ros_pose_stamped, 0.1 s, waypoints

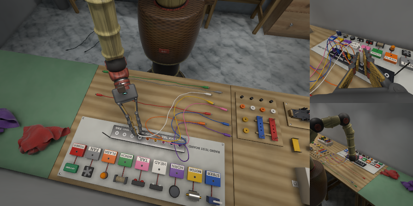R 687 -38 110, 78 44 -44, 49 -87 0, 11. Base. Camera 817 70 680, -41 -9 -91, -18 98 -1
pose: {position: {x: 0.6867, y: -0.0381, z: 0.1096}, orientation: {x: -0.823, y: -0.212, z: -0.510, w: 0.134}}
gripper: {position: 0.0106}
base: {forward: 0.0000, left: 0.0000, turn_left: 0.000}

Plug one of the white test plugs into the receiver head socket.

pose: {position: {x: 0.7062, y: -0.0271, z: 0.0836}, orientation: {x: -0.821, y: -0.200, z: -0.520, w: 0.126}}
gripper: {position: 0.0000}
base: {forward: 0.0000, left: 0.0003, turn_left: -0.001}
